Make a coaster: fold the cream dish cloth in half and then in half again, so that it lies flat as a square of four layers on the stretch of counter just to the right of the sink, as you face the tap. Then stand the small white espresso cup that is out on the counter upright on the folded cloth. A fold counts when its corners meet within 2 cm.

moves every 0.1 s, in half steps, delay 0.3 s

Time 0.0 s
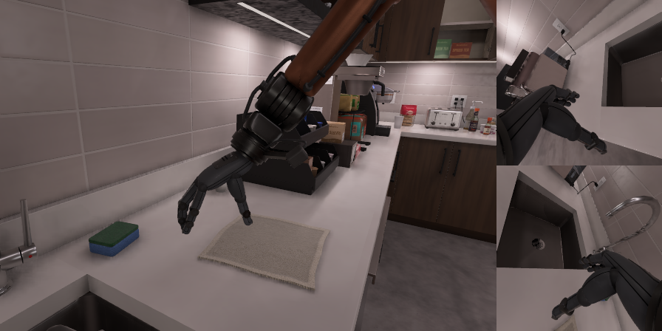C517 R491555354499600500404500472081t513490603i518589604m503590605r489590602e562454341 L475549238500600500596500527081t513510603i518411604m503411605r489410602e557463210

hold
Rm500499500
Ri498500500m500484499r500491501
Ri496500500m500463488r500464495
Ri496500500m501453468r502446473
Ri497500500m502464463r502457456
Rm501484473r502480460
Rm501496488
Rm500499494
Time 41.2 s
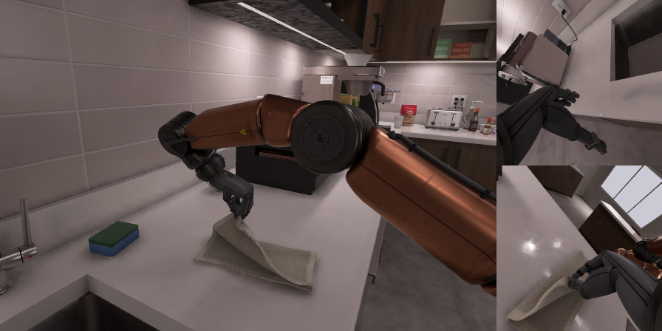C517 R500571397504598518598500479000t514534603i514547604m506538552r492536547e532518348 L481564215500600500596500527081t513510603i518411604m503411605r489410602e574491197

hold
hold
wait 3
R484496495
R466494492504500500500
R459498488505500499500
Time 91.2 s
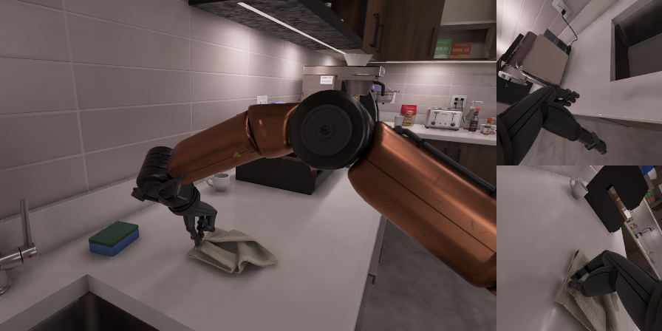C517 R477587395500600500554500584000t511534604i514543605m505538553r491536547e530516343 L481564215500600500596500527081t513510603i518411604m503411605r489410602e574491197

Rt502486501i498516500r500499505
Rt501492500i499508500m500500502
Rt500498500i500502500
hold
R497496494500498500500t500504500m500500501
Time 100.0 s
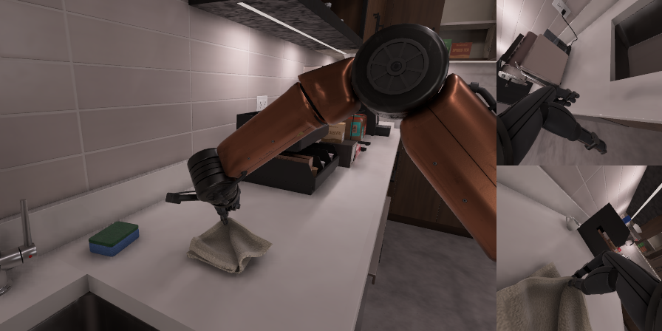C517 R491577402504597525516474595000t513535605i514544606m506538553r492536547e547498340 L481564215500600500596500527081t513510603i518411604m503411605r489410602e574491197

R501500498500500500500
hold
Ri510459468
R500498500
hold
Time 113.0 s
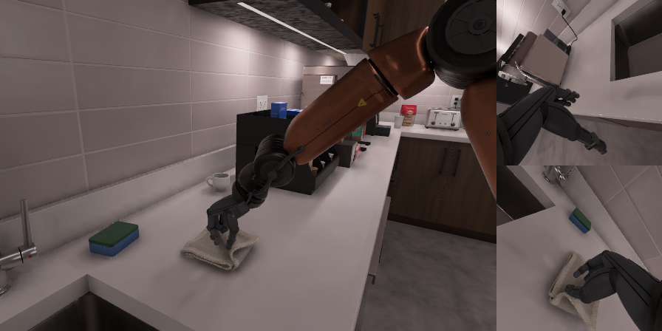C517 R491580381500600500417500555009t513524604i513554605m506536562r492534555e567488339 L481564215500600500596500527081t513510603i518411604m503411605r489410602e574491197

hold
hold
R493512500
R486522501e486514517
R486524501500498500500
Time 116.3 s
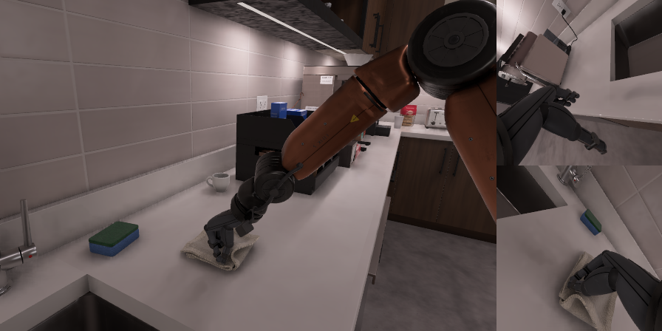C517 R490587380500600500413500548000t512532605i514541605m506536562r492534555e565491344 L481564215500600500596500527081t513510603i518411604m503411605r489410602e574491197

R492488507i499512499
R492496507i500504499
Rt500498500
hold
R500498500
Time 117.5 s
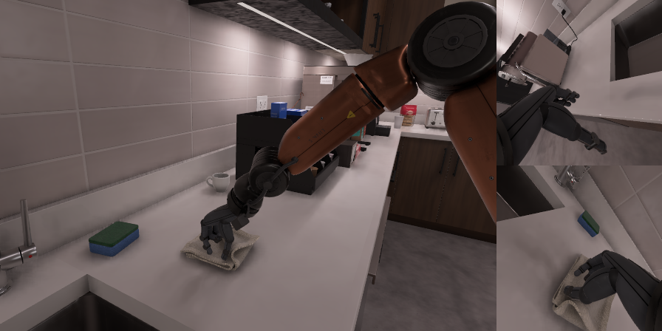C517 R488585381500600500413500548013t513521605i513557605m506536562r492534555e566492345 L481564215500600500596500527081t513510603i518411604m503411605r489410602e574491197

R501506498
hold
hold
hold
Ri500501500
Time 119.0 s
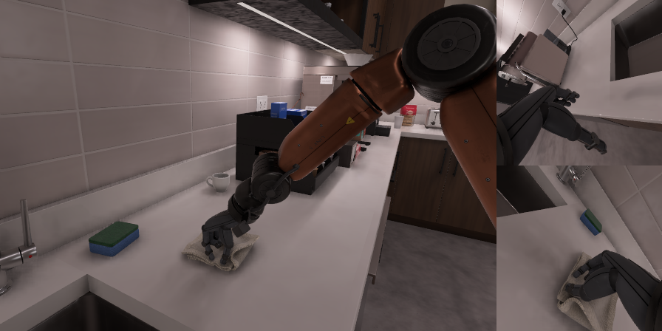C517 R489588381500600500412500548006t513526605i513553606m506536562r492534555e565492345 L481564215500600500596500527081t513510603i518411604m503411605r489410602e574491197

R504500498t500506500i501493500
R504500498t500506500i501493499
Rt500507499i501492498
Rt500508498i500494498
Rt502522491i503478491m500500499r500500499
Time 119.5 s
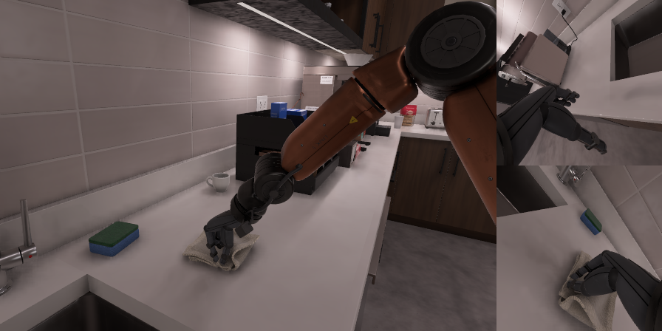C517 R490588380500600500413500548000t513532605i514548607m506536562r492534555e565492344 L481564215500600500596500527081t513510603i518411604m503411605r489410602e574491197

Rt504536480i507464479m500500497r500500497
Rt507545469i510457467
R502492501m500500497
R503484499m500500497r500500498
R503482499r500500498
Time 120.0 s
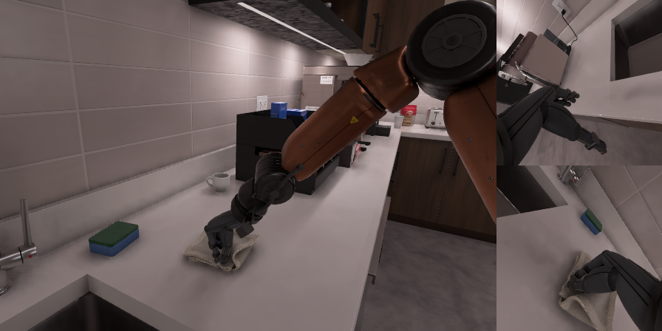C517 R490588380500600500412500548000t513533606i514545606m506536561r492534554e565492344 L481564215500600500596500527081t513510603i518411604m503411605r489410602e574491197

R503486499m500500497r500500498
Rr500500498
R500498500m500500497r500500498
Rr500501498
Rm500501498r500501498
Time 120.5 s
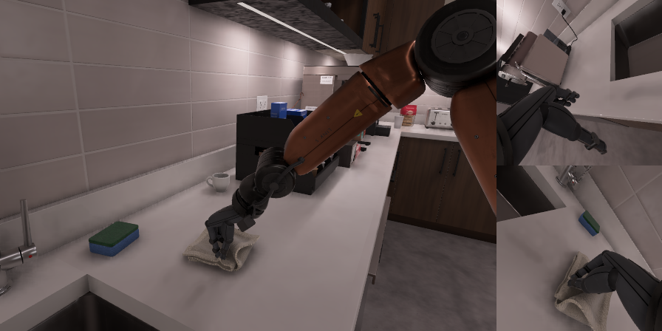C517 R491585380500600500412500548000t513535605i514546606m506536557r492534551e567490343 L482564215500600500596500527081t513510603i518411604m503411605r489410602e574491197

R503498499
R505494499499500495500r500501499e509500505
R509488496496500491500e513500505
R513488498494502490500r500501499e511498502
R512490495494500490500e508498502
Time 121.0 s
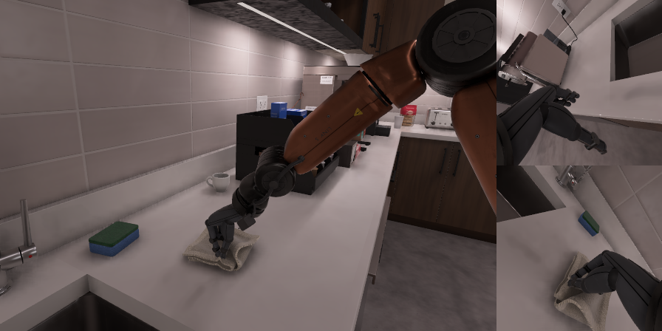C517 R491584380500600500412500548000t513535605i514546606m506537553r492535548e567490343 L481564215500600500596500527081t513510603i518411604m503411605r489410602e574491197

R510496494493500489500
R510500494494500490500
R505500496497500494500
hold
R500500500
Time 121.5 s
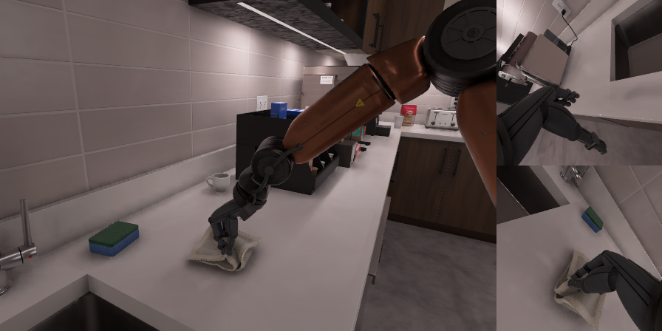C517 R494582379510599495413511549000t513535605i514546606m506537553r492536547e570490345 L481564215500600500596500527081t513510603i518411604m503411605r489410602e574490197

hold
R500502500
R502510501498500499500
R502520504498500496500
R501524505498500496500e498516524
R501520503498500496500e500516523
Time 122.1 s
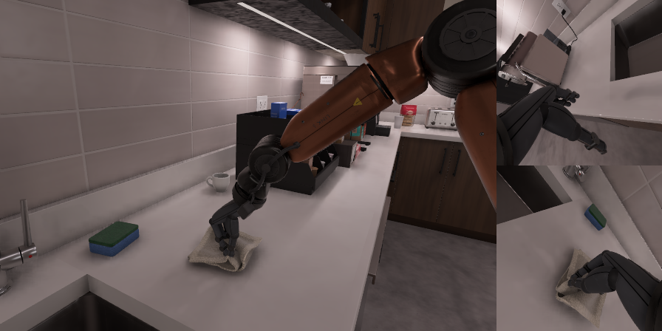C517 R495582378513599493414514548000t513535605i514547606m506537553r492536547e570490345 L481564215500600500596500527081t513510603i518411604m503411605r489410602e574490197

R501510503499500497500
R500502500
hold
Ri511456467
hold
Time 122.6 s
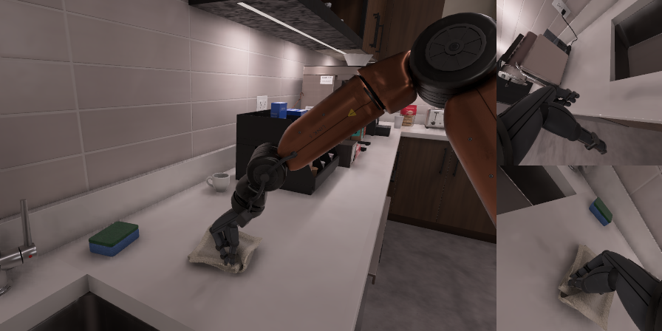C517 R495587379516598491414518548000t513535605i514547606m506537553r492536547e569494350 L482564215500600500596500527081t513510603i518411604m503411605r489410602e574491197

hold
Rt506538474i510459471r500500501
Rt503521488i505476487m500499504r500499504
Rt500498498i500499498m500498506r500498506
Rt500490499i499508499m500500505r500499505
Rt500489500i499509499m500500504r500499505
Rt500489500i499510499m500500503
Rt500496500i499507500
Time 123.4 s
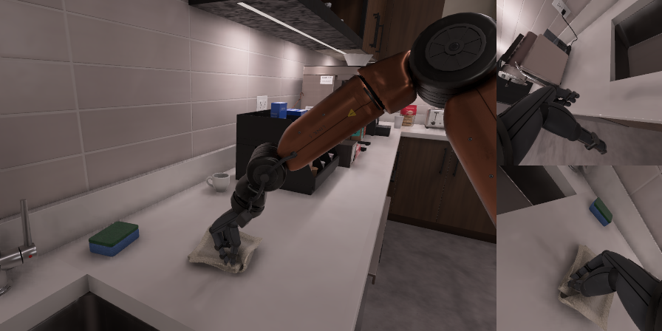C517 R495587379516598491414518548000t513533604i513547606m506536556r492535550e569494350 L481564215500600500596500527081t513510603i518411604m503411605r489410602e574491197

Rm500500502r500500501
Rt501510498i501494499
Rt502524492i503479493m500501498r500500498
Rt504535483i506467484m500500497
Rt504530482i506472483e511506513
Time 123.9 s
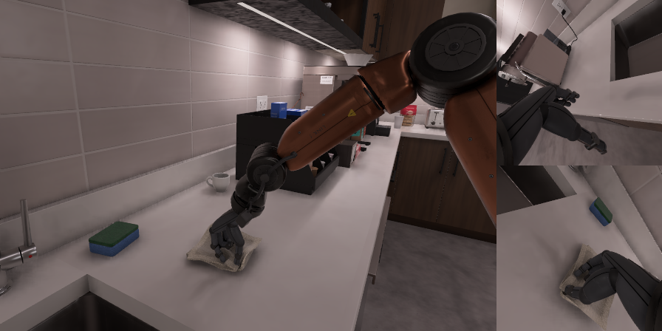C517 R495587379516598491414518548011t513523604i512557605m506536561r492534555e569494350 L481564215500600500596500527081t513510603i518411604m503411605r489410602e574491197

Rt503523488i505478488m500500497r500500498e519512523
R502500501t502517493i503484493r500500498e520514525
Rt501510497i502490497m500500497r500500498e519516527
Rt500506498i501493498r500500498e521520531
Rt500503499i501495499m500500497r500500498e524526535
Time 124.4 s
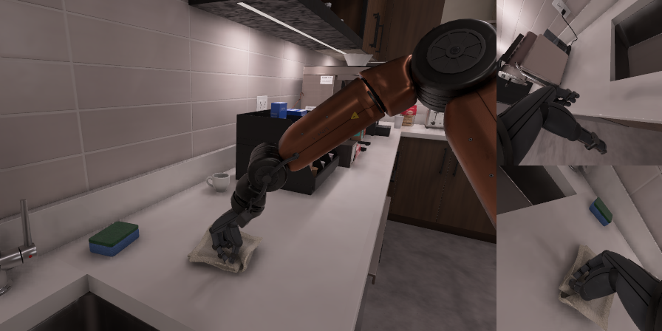C517 R495587379516598491414518548000t514534602i514548603m506537558r492534553e571495352 L482564215500600500596500527081t513510603i518411604m503411605r489410602e574491197

Rt500502500i500497500r500500498e526532538
Rt500500501i500499500m500501498r500501498e527538541
Ri500501500m500501500r500501499e528544544
Rt499500500m500500502r500501501e527552546
Rt500499500i500501500m500500503r500500502e526560547
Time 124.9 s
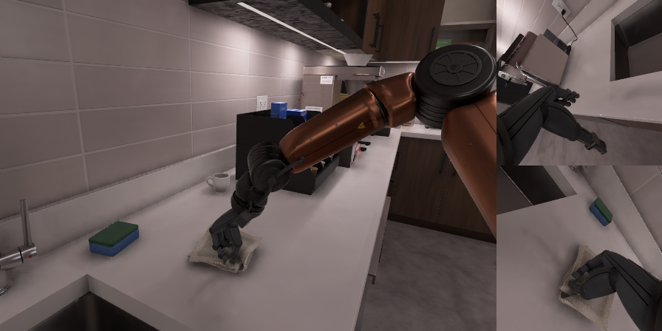C517 R495587379516598491414518548000t513533603i514549604m506537554r492534549e577501361 L481564215500600500596500527081t513510603i518411604m503411605r489410602e574491197

R498500499m499499504r500500503e522566545
Rt500499501i500501501e519572543
Rt500499501m500500503r500499502e515578541
R500498500m500500502r500499502e513582538
Re504586533
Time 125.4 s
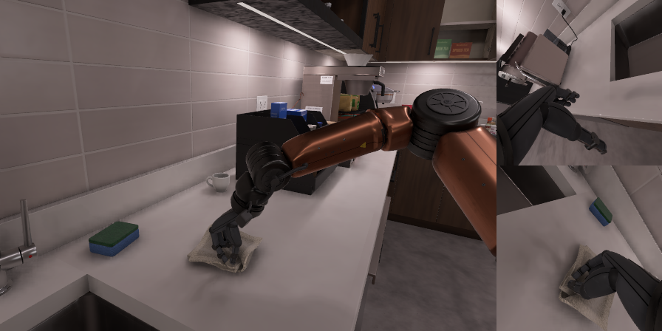C517 R495587379516598491414518548000t513532604i514550604m505537557r492535551e584516373 L481564215500600500596500527081t513510603i518411604m503411605r489410602e574491197

R500500500502498501500m500500501e498588527
Rm500500501r500500501e492592521
Re485590514
Re483590509
R498490499502500501500e486558504
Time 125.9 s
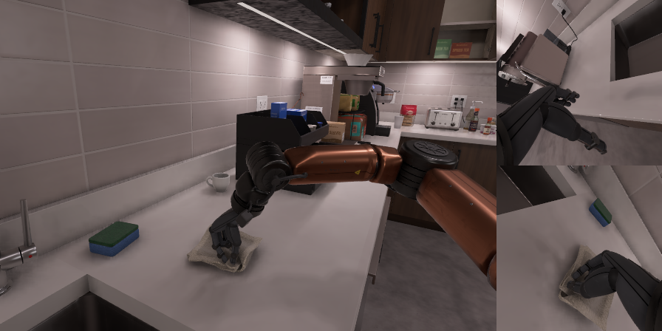C517 R495587379515598491414518548000t513531604i514551605m505536560r492534553e587539383 L481564215500600500596500527081t513510603i518411604m503411605r489410602e574490197

R498480499502500504500e497514501
R502470504505500507500m500500501e509496501
R506462510506500510500
R510456515506500513500t499497500i499500500m500500502r500500502
R511448518508500514500t500493500i499504500
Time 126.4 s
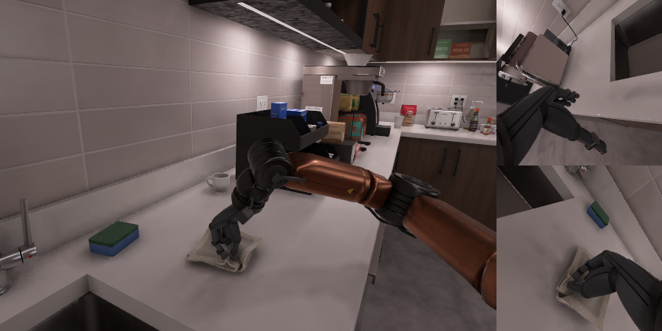C517 R495585379513599493414515548000t513531604i514551605m505536560r492534554e584557385 L481564215500600500596500527081t513510603i518411604m503411605r489410602e574491197

R510454515507500511500r500500501
R506468510504500509500
R503484506501500505500t500498500
R502494501
hold
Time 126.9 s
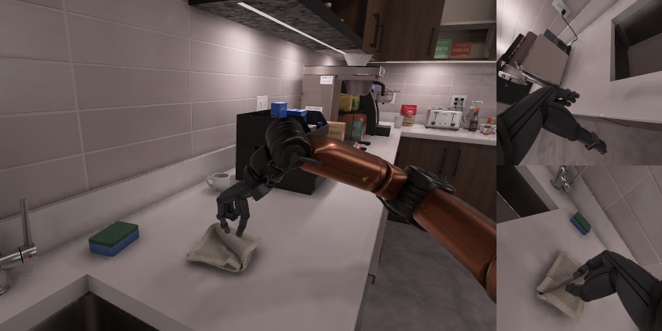C517 R497573383502600499413502549007t513525605i513554605m505536563r492534556e589553385 L482564215500600500596500527081t513510603i518411604m503411605r489410602e574490197

hold
R499498502500512500500
R499494506502524501500e491490499
R499492506502532501500
R499492506500536500500
R500492507500536500500
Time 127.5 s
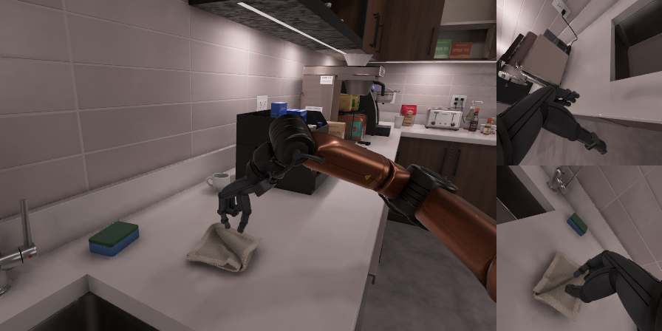C517 R497571384500600499414501552009t513524604i513554605m505536563r492534556e590552385 L481564215500600500596500527081t513510603i518411604m503411605r489410602e574490197

R499492509500538500500
R499492509500538500500e474482497
R499492506500536500500e472482496
R500492507500538500500e471482495
R500492507501538498500e477466491
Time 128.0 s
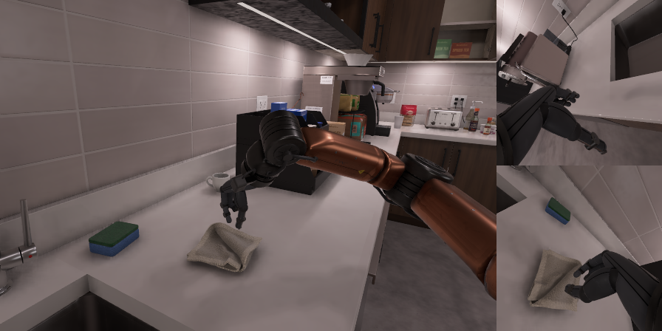C517 R497569386500600500436500577009t513524604i513554605m505536563r492534556e586546384 L481564215500600500596500527081t513510603i518411604m503411605r489410602e574491197

R499492506501536498500e481444485
R500490507500536500500e484432479
R500492507500536500500e485430475
R500492507500538500500e479434472
R500492507500538500500e476442470
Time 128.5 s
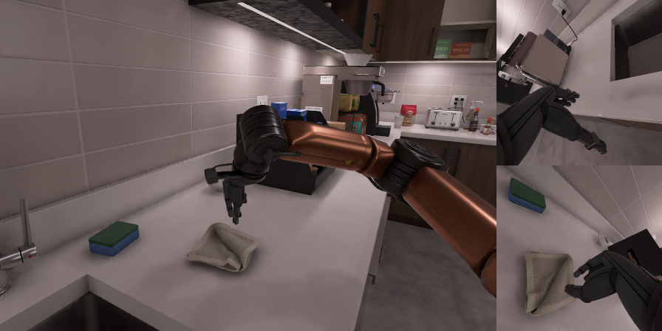C517 R497568388501600500464500593009t513524604i513554605m505536563r492534556e579537382 L481564215500600500596500527081t513510603i518411604m503411605r489410602e574491197

R499492506500536500500e472446468
R499492509500536500500e471450467
R499490509500538500500e468464472
R499492506500536500500e467478476
R499494506500534500500e469482477
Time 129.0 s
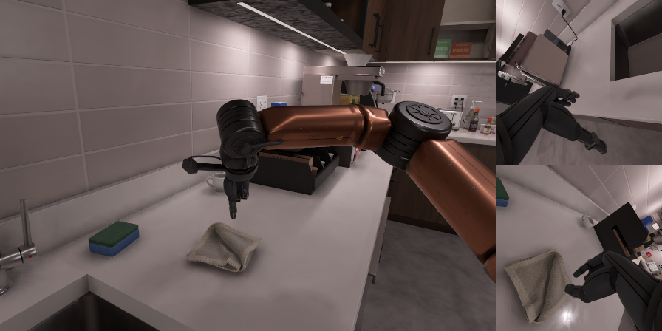C517 R496565390500600500502500600009t513524604i513554605m505536563r492534556e573520374 L481564215500600500596500527081t513510603i518411604m503411605r489410602e574491197

R500494504500526500500
R501494503500514500500e485490489
R502498501500506500500
hold
hold
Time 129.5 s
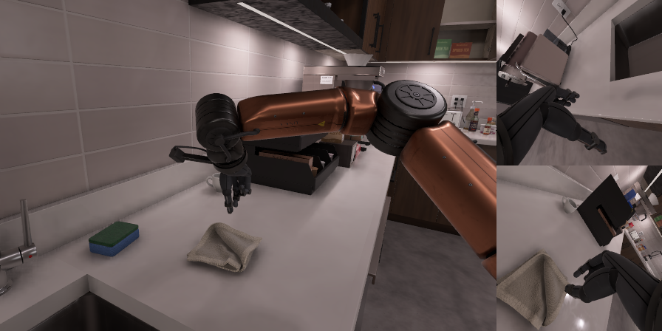C517 R496563392500600500534500594009t513524604i513554605m505536563r492534556e565514368 L481564215500600500596500527081t513510603i518411604m503411605r489410602e574491197

R493508512501486498500
R485518521500474500500
R479524527500468500500
R477524528500464500500
R477524528500464500500
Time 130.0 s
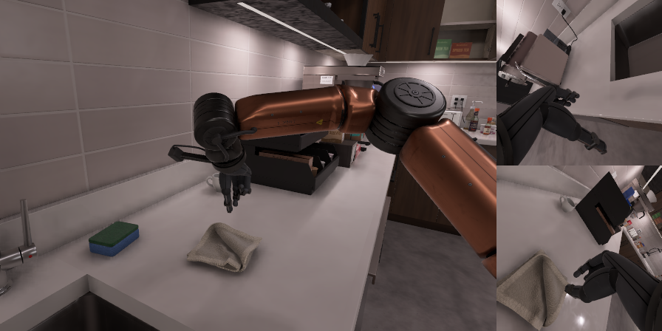C517 R496564393501600500532500595009t513524604i513554605m505536563r492534556e565513367 L481564215500600500596500527081t513510603i518411604m503411605r489410602e574491197

R478524526499464502500
R478524529499464502500
R479524527502466501500
R481528524502470501500e508528518
R486530520500476500500
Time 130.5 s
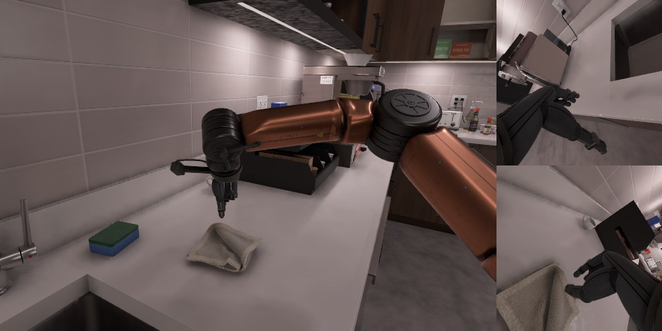C517 R489571401501600500500500600009t513524604i513554605m505536563r492534556e567517371 L481564215500600500596500527081t513510603i518411604m503411605r489410602e574491197

R489532515500486500500
R492534509
R494532506
R497528505
R498516503
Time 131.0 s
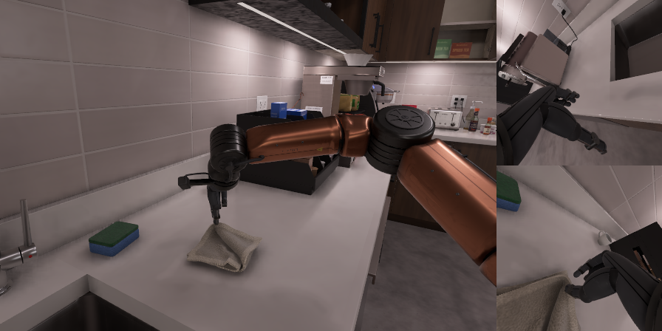C517 R485579407501600500475500597009t513524604i513554605m505536563r492534556e568524375 L482564215500600500596500527081t513510603i518411604m503411605r489410602e574490197

R500504500
hold
hold
hold
hold
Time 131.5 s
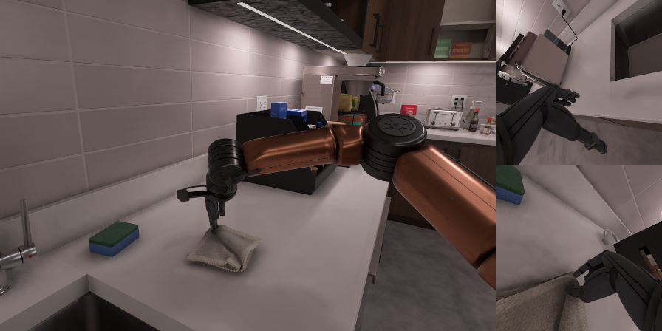C517 R484585408501600500475500597009t513524604i513554605m505536563r492534556e567527376 L481564215500600500596500527081t513510603i518411604m503411605r489410602e574490197

Rt500505500i500496500
hold
Rt500505500i501496500
Rt500505500i501495500
Rt500504500
Rt500505500i500496500
Rt500505500i500495500
Rt499505500
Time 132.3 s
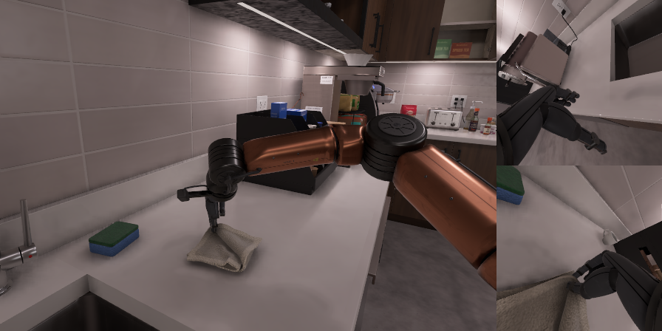C517 R484585408501600500475500597000t513530605i514549605m505536563r492534556e567527376 L481564215500600500596500527081t513510603i518411604m503411605r489410602e574490197

Rt500506500i501494499
Rt500508499i501493498
Ri501492498
Rt501513496i502488496
Rt503529487i506472486m500500498r500500498
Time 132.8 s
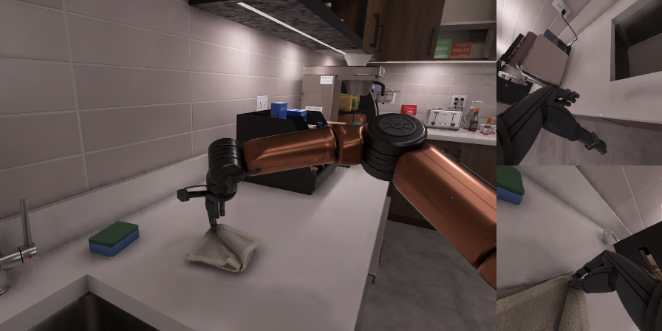C517 R484585408501600500475500597000t513534606i513546606m505536563r492534556e567527376 L481564215500600500596500527081t513510603i518411604m503411605r489410602e574490197

Rt506543474i509460472m500500497
Rt507547469i511457467r500500497
Rt507546469m500500497
Rm500500497r500500498
Rr500500498
Rm500500497r500500498
Rr500500498
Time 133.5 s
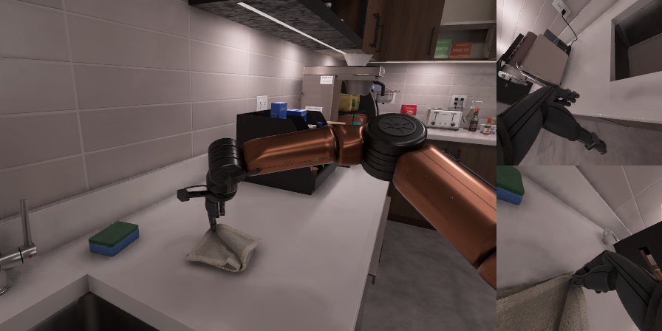C517 R484585408501600500475500597000t513536605i513546606m505537559r492534553e567527376 L481564215500600500596500527081t513510603i518411604m503411605r489410602e574490197

Rm500500497r500500498
Rr500501498
Ri511456466m500500498r500501498
R500498504m500501498
R498498511r500501499
R498500515
R500500516r500501499
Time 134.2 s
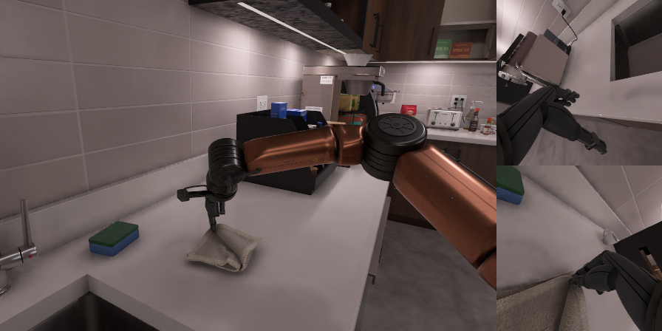C517 R484585408501600500475500597000t513536605i513546606m505537554r492535548e567527376 L481564215500600500596500527081t513510603i518411604m503411605r489410602e574490197

R499498513
hold
Ri511456466
hold
hold
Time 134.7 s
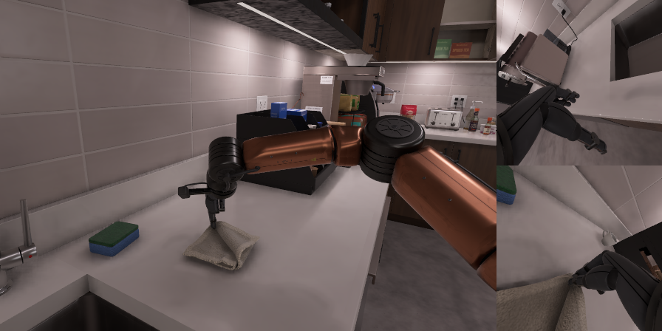C517 R483584411501600500476500597000t513536605i513546606m505538553r492536547e567528376 L481564215500600500596500527081t513510603i518411604m503411605r489410602e574490197

Rt506541474i510460471m500500501r500500501
Rt503522489i505476488m500500502r500499504
Rt500497498i500500498m500500505
Rt499487499i499509499m500498507r500498506
Rt499486499i499511499m500498505r500499506
Rt500487499i499511500m500499503
Rt500495500i500504500m500500502r500500502
Rt501500500
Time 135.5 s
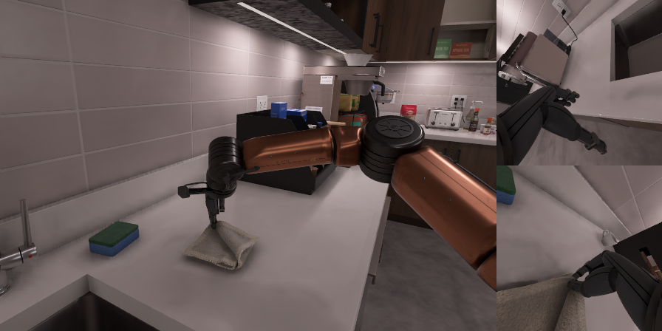C517 R483584412501600500475500597000t513532605i513548605m505537558r492535551e566528376 L481564215500600500596500527081t513510603i518411604m503411605r489410602e574490197

Rt500502500m500500502
Ri500499500m500501501
R500492500500506500500
R501476498500520500500
R504466498500530500500e478492490
R507466495500534500500e478492490
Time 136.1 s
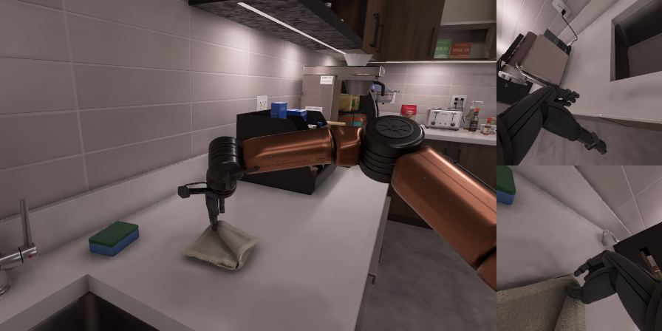C517 R483584412501600500475500597011t513523604i513556605m505536562r492534556e566528376 L481564215500600500596500527081t513510603i518411604m503411605r489410602e574490197

R516470493500536500500e484488488
R525474489500538500500
R529478487500536500500
R531478486500536500500
R531480486500536500500
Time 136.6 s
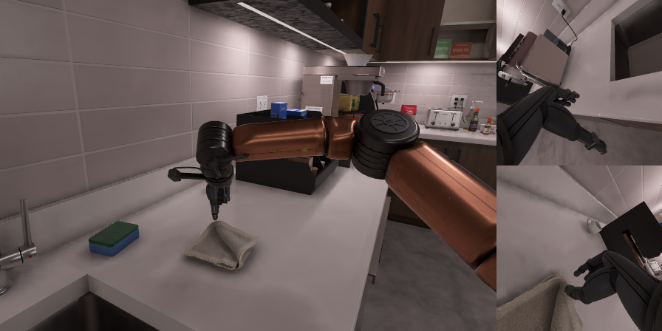C517 R485577411500600500502500600011t513523604i513556605m505537562r492534556e562525374 L481564215500600500596500527081t513510603i518411604m503411605r489410602e574490197

R531482486501536498500
R533486487501536498500
R535490488500536500500e501482491
R537494489500536500500e501476487
R537496489500538500500e500476484
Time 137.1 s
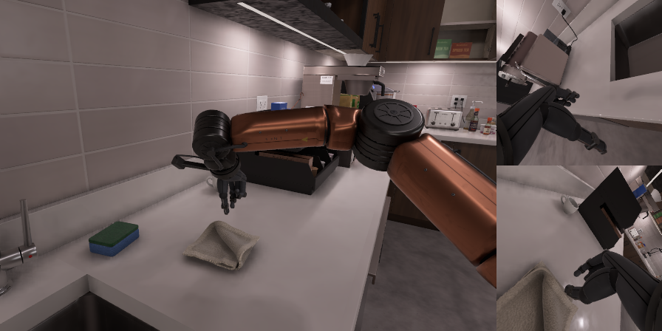C517 R494571406500600500539500592011t513523604i513556605m505537562r492534556e561521371 L481564215500600500596500527081t513510603i518411604m503411605r489410602e574491197

R538502490500538500500e500478484
R538504490500536500500e501480487
R536506491498532499500e501480487
R529506494498528499500e498482487
R521502496500520500500e499488490
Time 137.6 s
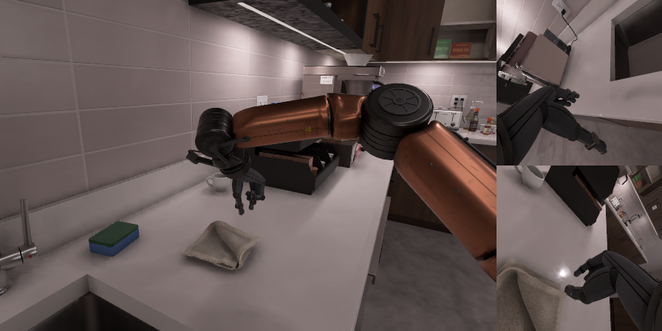C517 R505570403500600500569500572011t513523604i513556605m505537562r492534556e562515367 L481564215500600500596500527081t513510603i518411604m503411605r489410602e574491197

hold
hold
hold
R500500500
R501502498498504503500t500497500i500503500
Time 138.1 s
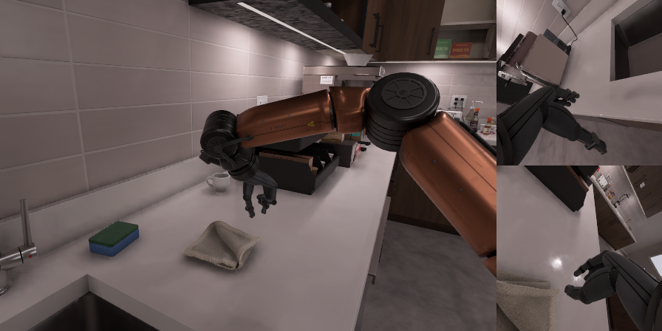C517 R510571402500600500581500559011t513523604i513556605m505537562r492534556e562511365 L481564215500600500596500527081t513510603i518411604m503411605r489410602e574491197

R501506498497514510500
R502508497496520514500
R505510496494524518500
R506510494493528519500
R503512495492528521500
R503512495492526521500
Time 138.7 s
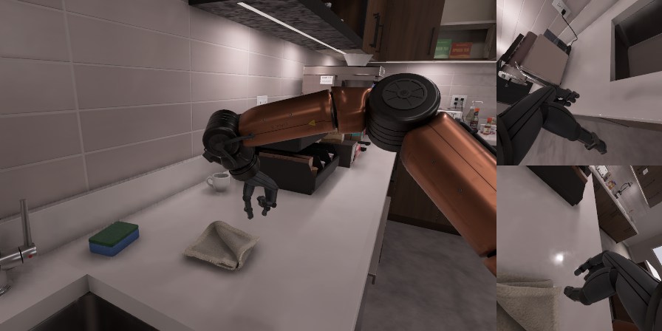C517 R510573402494600498585506552015t513520604i513559605m505537562r492534556e563511365 L481564215500600500596500527081t513510603i518411604m503411605r489410602e574491197

R504512493493528519500
R504512493493528519500
R503512495493526519500
R505512496493526519500
R505512496493528519500
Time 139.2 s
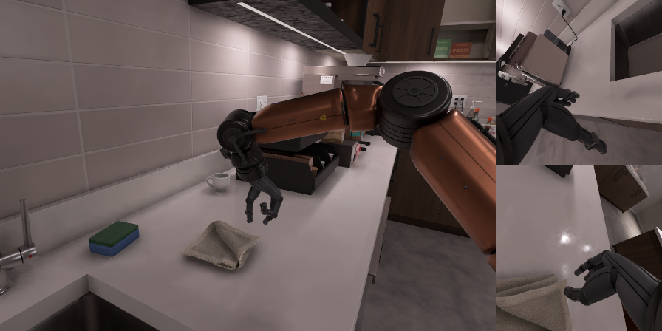C517 R510576400476597496592524530015t513520604i513559605m505537562r492534556e568510366 L481564215500600500596500527081t513510603i518411604m503411605r489410602e574491197

R500516496494520515500
R498524496498508508500
R495530497
R497528498
R497520498
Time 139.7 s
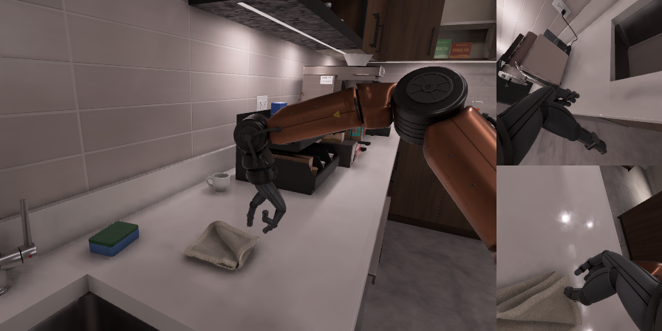C517 R510580399457590499590543503015t513520604i513559605m505537562r492534556e574509367 L482564215500600500596500527081t513510603i518411604m503411605r489410602e574491197

hold
hold
hold
hold
Rt500504500i500496500
